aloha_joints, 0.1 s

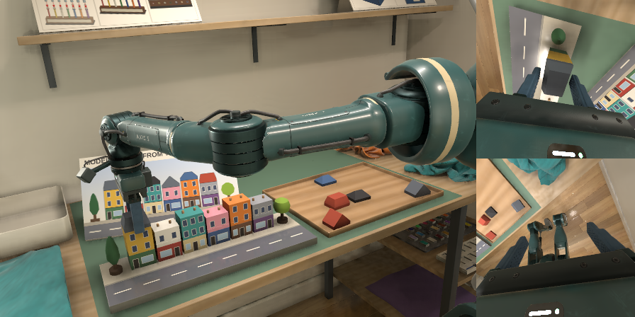R joints 136 66 -107 117 122 -98 60, 347 -261 1098, 1 12 -99, -12 -99 -12, 110. L joints 98 101 -98 62 88 -89 -113, 235 742 903, 0 1 -100, 96 27 1, 55. Torso joints 349. Base. Camera -556 619 1290, 94 -13 -32, -16 -98 -7
[1.713, 1.759, -1.714, 1.084, 1.543, -1.546, -1.973, 0.50, 2.374, 1.151, -1.871, 2.051, 2.129, -1.712, 1.042, 1.00, 0.349, 0.000, 0.000, 0.000]

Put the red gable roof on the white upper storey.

[1.714, 1.760, -1.704, 1.083, 1.539, -1.555, -1.974, 0.50, 2.374, 1.151, -1.871, 2.051, 2.129, -1.712, 1.042, 1.00, 0.349, 0.000, 0.000, 0.000]
